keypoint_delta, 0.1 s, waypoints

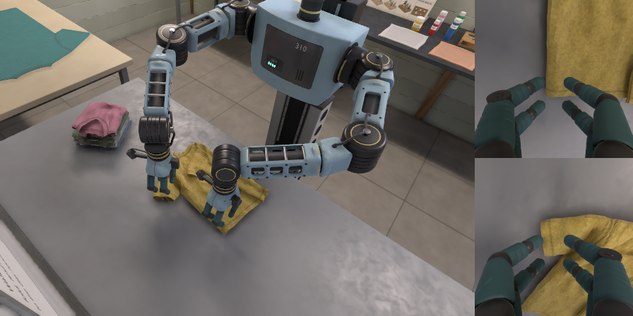R -159 722 530, 0 100 0, 17 0 99, 26, tips 18 -21 131, 19 21 131, -19 21 131, -19 -21 131. L 18 723 434, 0 100 0, 64 0 77, 23, tips 18 20 131, 19 -19 131, -19 -20 131, -19 20 131. Base. Camera 787, 6 74 67, 100 -9 0

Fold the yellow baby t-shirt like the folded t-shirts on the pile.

R500525503501500501501500501t500501500i500500500m500500500r500500500 L501525500498500497504500504t500500500i500500500m500500500r500500500 B500499500
